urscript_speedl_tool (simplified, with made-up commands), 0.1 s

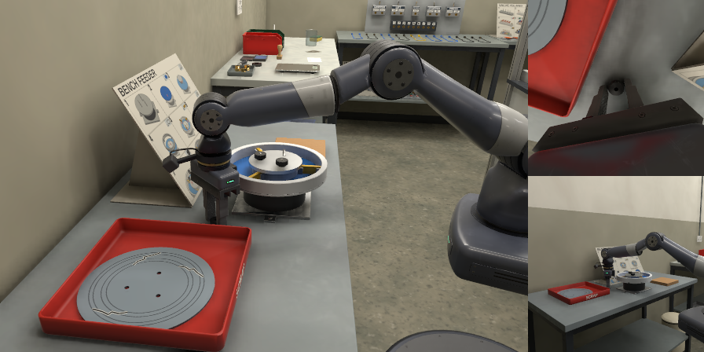R -93 463 778, 0 100 -1, -62 1 78, 33. Camera 479, 1 42 91, 100 -1 0

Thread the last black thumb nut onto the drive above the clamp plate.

speedl(in_tool([0.000, 0.003, 0.010, 0.00, 0.00, 0.00]), a=5)
rq_move(179)
